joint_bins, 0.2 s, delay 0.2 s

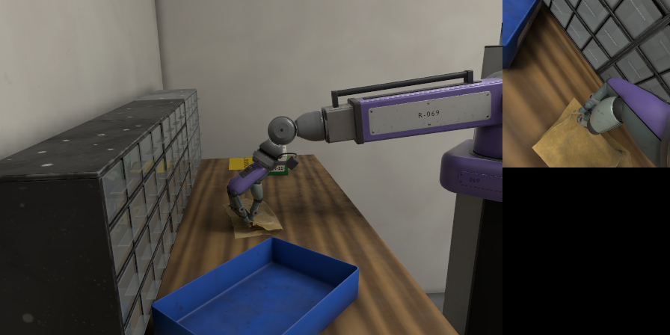R joints 52 83 44 13 -51 -30, 457 -456 39, -8 -2 -100, 87 -48 -6, 0, tips 15 39 123, 21 52 120, 4 49 124, -12 48 120, -28 50 106. Torso joints 673. Camera 1093 163 423, -70 -66 -28, -68 73 -3

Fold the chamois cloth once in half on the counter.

126 127 133 126 127 130 0 128 128 128 128 128 128 128 128 128 128 128 128 128 128 128 128
